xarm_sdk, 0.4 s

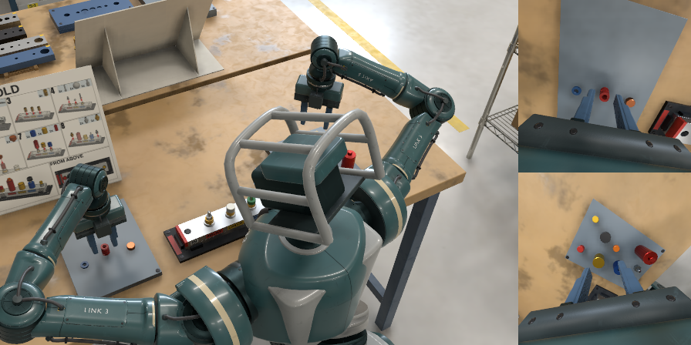R 341 -341 146, 0 0 -100, -83 -55 0, 48. L 406 243 47, 0 0 -100, -19 -98 0, 35. Base. Camera -429 535 1138, 52 -47 -72, -64 -76 3
right.set_servo_cartesian([340.8, -341.3, 145.7, -179.9, -0.1, -56.4])
right.set_gripper_position(370)
left.set_servo_cartesian([405.6, 243.2, 47.2, -179.9, 0.0, -11.2])
left.set_gripper_position(268)
base.move(0.0, 0.0, 0.0)

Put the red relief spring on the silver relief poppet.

left.set_servo_cartesian([405.5, 243.4, 33.1, -179.9, -0.1, -11.2])
base.move(-0.1, 0.0, 0.0)
